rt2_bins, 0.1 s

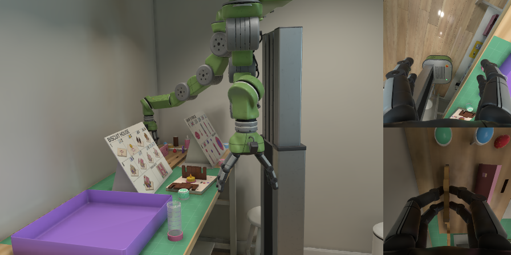R 491 -564 84, 0 0 -100, -95 30 0, 3, tips 19 -9 146, 18 9 146, -18 9 146, -18 -10 146. L 133 492 190, 0 0 -100, 100 1 0, 126, tips 18 74 147, 18 -74 147, -18 -74 147, -18 74 147. Base. Camera 309 1351 496, -4 -99 -16, -100 4 -3

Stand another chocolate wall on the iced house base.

0 128 128 142 129 128 127 255 128 128 128 128 128 128 128 128 128 128 128 128 128 128 128 128 128 128 0 128 128 128 128 128 128 128 128 128 128 128 128 128 128 128
